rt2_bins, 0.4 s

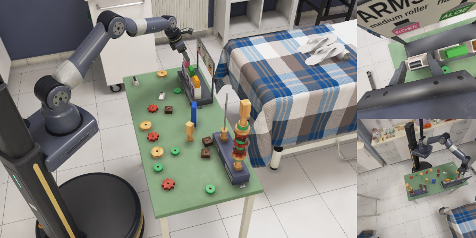R 751 -185 916, 28 -26 -92, -67 -74 1, 50. Base. Camera -528 -1029 1934, 59 42 -69, 55 -83 -4

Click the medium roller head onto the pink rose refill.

0 128 128 128 128 128 128 162 128 128 128
